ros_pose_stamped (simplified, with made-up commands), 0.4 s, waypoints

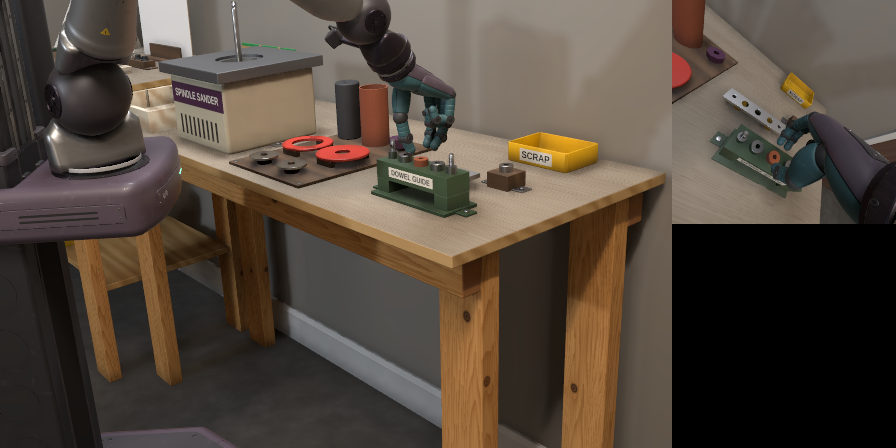R 536 71 93, 0 0 -100, 80 61 0, 28, tips 15 26 124, 23 69 125, 7 68 125, -10 40 66, -21 39 60. Base. Camera 411 -1158 421, -1 94 -34, 100 -1 -6
pose: {position: {x: 0.5355, y: 0.0712, z: 0.0929}, orientation: {x: 0.444, y: 0.896, z: 0.002, w: 0.001}}
gripper: {position: 0.0278}
thumb: {thumb_x: 0.0150, thumb_y: 0.0258, thumb_z: 0.1239}
index: {index_x: 0.0232, index_y: 0.0687, index_z: 0.1250}
middle: {middle_x: 0.0066, middle_y: 0.0685, middle_z: 0.1252}
ring: {ring_x: -0.0095, ring_y: 0.0403, ring_z: 0.0658}
little: {little_x: -0.0215, little_y: 0.0393, little_z: 0.0595}
base: {forward: 0.0000, left: 0.0000, turn_left: 0.000}

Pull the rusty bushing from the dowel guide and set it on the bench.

pose: {position: {x: 0.5349, y: 0.0699, z: 0.0727}, orientation: {x: 0.446, y: 0.895, z: 0.002, w: 0.001}}
gripper: {position: 0.0171}
thumb: {thumb_x: 0.0151, thumb_y: 0.0311, thumb_z: 0.1241}
index: {index_x: 0.0238, index_y: 0.0642, index_z: 0.1251}
middle: {middle_x: 0.0064, middle_y: 0.0612, middle_z: 0.1252}
ring: {ring_x: -0.0096, ring_y: 0.0404, ring_z: 0.0661}
little: {little_x: -0.0214, little_y: 0.0393, little_z: 0.0598}
base: {forward: -0.0001, left: 0.0001, turn_left: 0.000}
